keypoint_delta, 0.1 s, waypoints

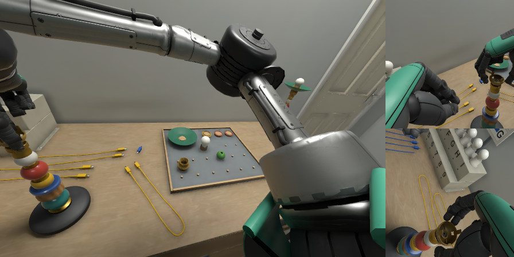R -308 203 201, 2 100 1, -85 1 53, 42, tips 16 18 124, 24 75 125, 6 75 125, -10 42 59, -22 41 53. L -458 155 126, 59 79 19, -1 25 -97, 0, tips 14 -43 124, 22 -52 126, 4 -52 125, -12 -51 122, -28 -53 109. Base. Head -41 24. Camera 472, 8 55 83, 99 -15 0

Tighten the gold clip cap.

R501499501507501554487501443t500500500i500500500m500500500r500497506l501498506 L501500499498501502498501502t501496499i499503499m500500500r500499500l500500500 B500500500 E504499
